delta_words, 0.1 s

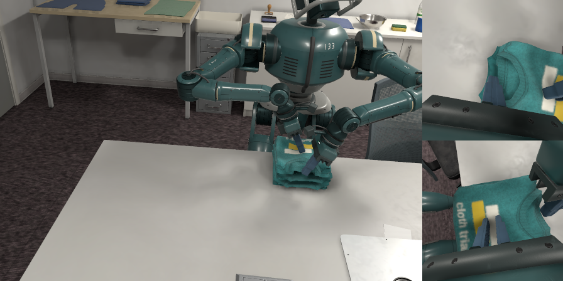R 330 752 1233, 44 89 -9, -6 -7 -100, 14. L 327 766 1114, -43 90 2, 7 1 100, 0. Base. Camera 1559, 2 51 86, 100 -3 0

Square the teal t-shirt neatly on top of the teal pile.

R down 9 tipaway 1 L down 10 B500500500
